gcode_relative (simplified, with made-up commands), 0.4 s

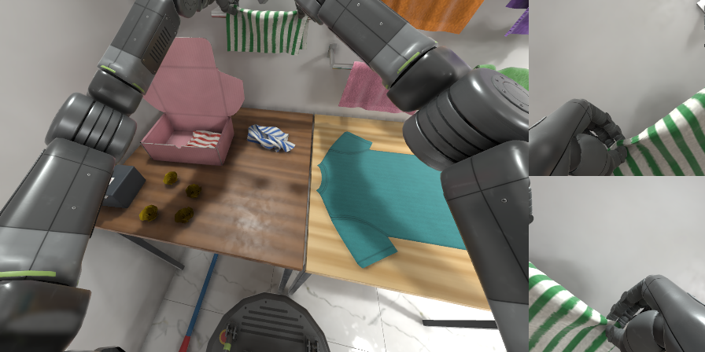R 818 7 1134, 71 4 -71, 70 4 71, 0, tips 15 41 123, 21 55 125, 4 57 125, -12 54 122, -27 52 109. L 830 197 1134, 69 -14 -71, -69 13 -71, 0, tips 16 -45 123, 21 -59 124, 4 -58 125, -13 -59 121, -28 -58 110. Base. Head 8 42. Camera 162 13 1251, 61 10 -79, 14 -99 -2

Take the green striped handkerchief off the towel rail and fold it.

T1 G91 G1 X-1.7 Y-0.1 Z2.2 A0.0 B0.0 C0.0 S0.3
T2 G91 G1 X-2.6 Y0.8 Z1.8 A0.0 B0.0 C0.0 S0.5
